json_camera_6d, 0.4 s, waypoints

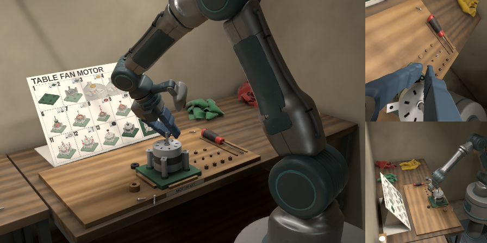R -24 33 1227, 48 65 58, 84 -17 -51, 10. Base. Camera 579, -2 -94 -35
{"arm": {"position": [-0.024, 0.033, 1.227], "rotation": [0.234, -0.736, 0.635, 0.844, -0.171, -0.509], "gripper": 0.010}, "base": [0.000, 0.000, 0.000]}

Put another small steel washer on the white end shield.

{"arm": {"position": [-0.030, 0.037, 1.228], "rotation": [0.160, -0.720, 0.675, 0.878, -0.209, -0.431], "gripper": 0.007}, "base": [0.000, 0.001, 0.000]}
